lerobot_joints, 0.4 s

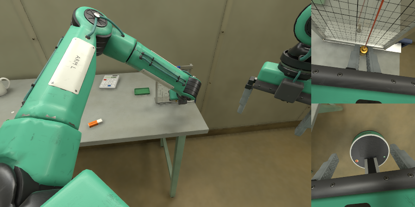R joints 118 18 -93 98 -63 92 -100, 501 6 268, 0 0 -100, 0 -100 0, 110. L joints -64 144 40 100 60 -69 118, 697 359 56, 49 50 -71, 71 -71 -1, 15. Torso joints 570. Camera 124 54 524, 62 48 -62, 61 -79 0
{"right_j1.pos": 117.6, "right_j2.pos": 18.2, "right_j3.pos": -93.2, "right_j4.pos": 98.4, "right_j5.pos": -63.4, "right_j6.pos": 91.7, "right_j7.pos": -100.0, "right_grip.pos": 100, "left_j1.pos": -63.7, "left_j2.pos": 144.2, "left_j3.pos": 40.4, "left_j4.pos": 100.1, "left_j5.pos": 60.0, "left_j6.pos": -68.8, "left_j7.pos": 117.7, "left_grip.pos": 13, "t1.pos": 570.2}

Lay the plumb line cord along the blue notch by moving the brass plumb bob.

{"right_j1.pos": 117.6, "right_j2.pos": 18.1, "right_j3.pos": -93.2, "right_j4.pos": 98.3, "right_j5.pos": -63.4, "right_j6.pos": 91.7, "right_j7.pos": -100.1, "right_grip.pos": 100, "left_j1.pos": -64.0, "left_j2.pos": 144.0, "left_j3.pos": 40.2, "left_j4.pos": 98.8, "left_j5.pos": 59.7, "left_j6.pos": -68.1, "left_j7.pos": 116.9, "left_grip.pos": 0, "t1.pos": 570.2}
